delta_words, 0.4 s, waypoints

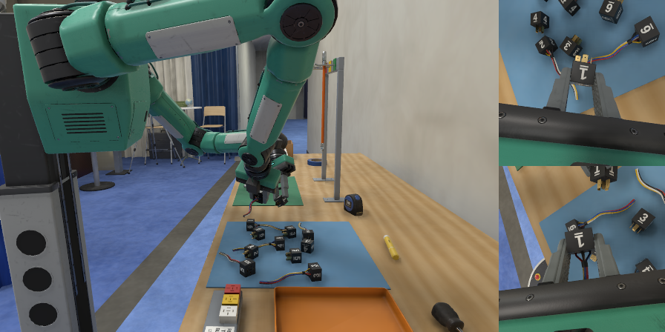R 21 287 921, 3 78 63, 91 24 -34, 29. L 91 317 1020, 4 77 -64, -67 50 55, 27. Base. Camera 415, -1 21 98, 100 2 0

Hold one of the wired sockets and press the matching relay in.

R right 8 up 2 away 12 cw 1 close 10 L left 13 up 14 away 1 tipnear 10 ccw 5 tipright 14 close 27 B500500500
